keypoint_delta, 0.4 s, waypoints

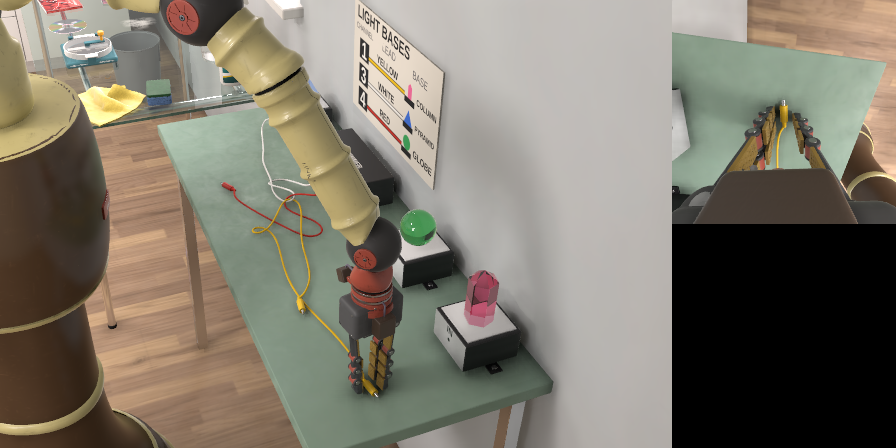R 63 1003 973, 0 100 0, -85 0 -52, 28. Base. Camera 1026, 1 58 82, 100 -1 0

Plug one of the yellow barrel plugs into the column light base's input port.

R499504500478500486525500515 B500501500
